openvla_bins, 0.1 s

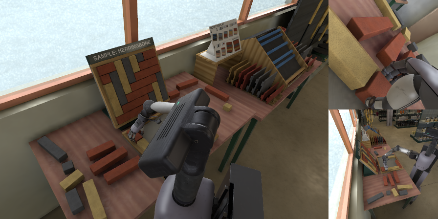R -152 161 1124, -6 74 67, -72 43 -55, 42, tips 13 12 104, 18 67 105, 4 67 105, -10 67 102. Base. Camera 1720, 6 -75 -66

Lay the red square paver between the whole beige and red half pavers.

128 129 128 128 128 128 86 127 117 133 128 135 130 128 132 129 128 130 128 128 128 128
